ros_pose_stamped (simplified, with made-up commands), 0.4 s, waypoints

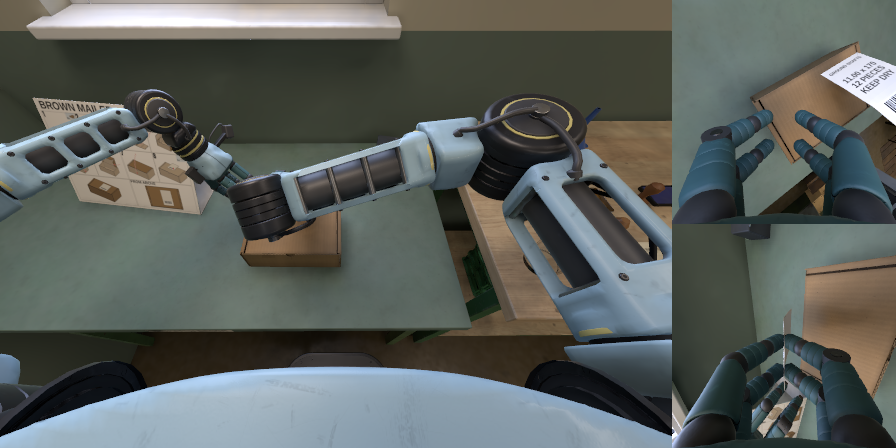R 457 91 214, 71 0 -71, -71 1 -71, 0, tips 18 -5 131, 19 6 131, -19 6 130, -19 -6 130. L 497 222 166, 0 -37 -93, -45 -83 34, 22, tips 18 19 131, 19 -19 131, -19 -19 131, -19 19 131. Base. Head 0 57. Camera 124 2 609, 54 0 -84, 0 -100 0
right_pose: {position: {x: 0.4573, y: 0.0906, z: 0.2139}, orientation: {x: -0.651, y: 0.656, z: -0.270, w: 0.269}}
right_gripper: {position: 0.0000}
right_thumb: {thumb_x: 0.0185, thumb_y: -0.0054, thumb_z: 0.1312}
right_index: {index_x: 0.0186, index_y: 0.0061, index_z: 0.1307}
right_middle: {middle_x: -0.0186, middle_y: 0.0061, middle_z: 0.1300}
right_ring: {ring_x: -0.0186, ring_y: -0.0061, ring_z: 0.1300}
left_pose: {position: {x: 0.4970, y: 0.2222, z: 0.1659}, orientation: {x: 0.955, y: -0.228, z: 0.042, w: 0.186}}
left_gripper: {position: 0.0217}
left_thumb: {thumb_x: 0.0185, thumb_y: 0.0189, thumb_z: 0.1313}
left_index: {index_x: 0.0186, index_y: -0.0191, index_z: 0.1310}
left_middle: {middle_x: -0.0186, middle_y: -0.0188, middle_z: 0.1308}
left_ring: {ring_x: -0.0186, ring_y: 0.0191, ring_z: 0.1307}
base: {forward: 0.0000, left: 0.0000, turn_left: 0.000}
head: {pan: -0.001, tilt: 0.998}

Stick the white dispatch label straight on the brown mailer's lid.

right_pose: {position: {x: 0.4502, y: 0.0910, z: 0.1711}, orientation: {x: -0.658, y: 0.650, z: -0.271, w: 0.268}}
right_thumb: {thumb_x: 0.0185, thumb_y: 0.0034, thumb_z: 0.1264}
right_index: {index_x: 0.0186, index_y: -0.0069, index_z: 0.1239}
right_middle: {middle_x: -0.0186, middle_y: -0.0033, middle_z: 0.1255}
right_ring: {ring_x: -0.0186, ring_y: 0.0032, ring_z: 0.1257}
left_pose: {position: {x: 0.4961, y: 0.2078, z: 0.1618}, orientation: {x: 0.958, y: -0.229, z: 0.041, w: 0.165}}
left_gripper: {position: 0.0221}
left_thumb: {thumb_x: 0.0185, thumb_y: 0.0191, thumb_z: 0.1314}
left_index: {index_x: 0.0186, index_y: -0.0191, index_z: 0.1312}
left_middle: {middle_x: -0.0186, middle_y: -0.0193, middle_z: 0.1311}
left_ring: {ring_x: -0.0186, ring_y: 0.0190, ring_z: 0.1310}
head: {pan: 0.000, tilt: 0.998}
